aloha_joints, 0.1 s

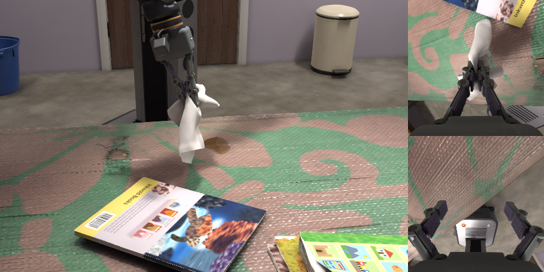R joints 58 -22 16 -12 -76 22, 605 12 137, 0 0 -100, 0 -100 0, 106. L joints -9 50 102 30 -94 37, 387 493 158, -3 33 -94, 48 -82 -30, 5. Torso joints 551. Camera 1167 1095 565, -72 -53 -45, -59 81 1
[-0.151, 0.873, 1.776, 0.531, -1.635, 0.653, 0.04, 1.016, -0.379, 0.274, -0.202, -1.328, 0.377, 1.00, 0.551]

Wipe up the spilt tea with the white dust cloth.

[-0.379, 1.050, 1.857, 0.719, -1.598, 0.795, 0.04, 1.020, -0.378, 0.268, -0.201, -1.324, 0.377, 1.00, 0.551]
